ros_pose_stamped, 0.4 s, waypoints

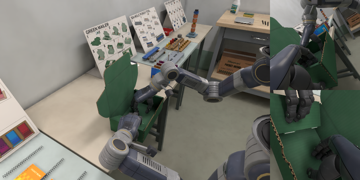R 505 -44 817, 1 0 -100, 77 64 0, 29, tips 15 25 124, 21 69 125, 4 69 125, -13 70 121, -28 72 109. L 457 88 845, 12 -49 -86, -27 82 -50, 50, tips 16 -15 124, 21 -79 125, 4 -81 125, -12 -82 122, -28 -78 109. Base. Camera 211 514 1402, 42 -69 -59, -86 -52 0
right_pose: {position: {x: 0.5051, y: -0.0436, z: 0.8174}, orientation: {x: 0.426, y: 0.905, z: 0.000, w: 0.005}}
right_gripper: {position: 0.0291}
right_thumb: {thumb_x: 0.0146, thumb_y: 0.0247, thumb_z: 0.1240}
right_index: {index_x: 0.0205, index_y: 0.0690, index_z: 0.1251}
right_middle: {middle_x: 0.0037, middle_y: 0.0688, middle_z: 0.1250}
right_ring: {ring_x: -0.0128, ring_y: 0.0696, ring_z: 0.1213}
right_little: {little_x: -0.0277, little_y: 0.0720, little_z: 0.1092}
left_pose: {position: {x: 0.4567, y: 0.0881, z: 0.8445}, orientation: {x: -0.147, y: 0.954, z: -0.261, w: 0.020}}
left_gripper: {position: 0.0501}
left_thumb: {thumb_x: 0.0160, thumb_y: -0.0149, thumb_z: 0.1242}
left_index: {index_x: 0.0212, index_y: -0.0786, index_z: 0.1251}
left_middle: {middle_x: 0.0037, middle_y: -0.0813, middle_z: 0.1252}
left_ring: {ring_x: -0.0123, ring_y: -0.0819, ring_z: 0.1216}
left_little: {little_x: -0.0277, little_y: -0.0780, little_z: 0.1089}
base: {forward: 0.0000, left: 0.0000, turn_left: 0.000}

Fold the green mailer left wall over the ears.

right_pose: {position: {x: 0.5043, y: -0.0434, z: 0.8059}, orientation: {x: 0.421, y: 0.907, z: -0.003, w: 0.000}}
right_gripper: {position: 0.0261}
right_thumb: {thumb_x: 0.0156, thumb_y: 0.0272, thumb_z: 0.1240}
right_index: {index_x: 0.0210, index_y: 0.0677, index_z: 0.1252}
right_middle: {middle_x: 0.0037, middle_y: 0.0676, middle_z: 0.1243}
right_little: {little_x: -0.0278, little_y: 0.0721, little_z: 0.1092}
left_pose: {position: {x: 0.4641, y: 0.0849, z: 0.8333}, orientation: {x: -0.085, y: 0.974, z: -0.210, w: -0.001}}
left_gripper: {position: 0.0372}
left_thumb: {thumb_x: 0.0144, thumb_y: -0.0186, thumb_z: 0.1240}
left_index: {index_x: 0.0206, index_y: -0.0789, index_z: 0.1251}
left_middle: {middle_x: 0.0047, middle_y: -0.0812, middle_z: 0.1252}
left_ring: {ring_x: -0.0123, ring_y: -0.0803, ring_z: 0.1218}
left_little: {little_x: -0.0277, little_y: -0.0778, little_z: 0.1089}
base: {forward: 0.0001, left: 0.0001, turn_left: 0.001}
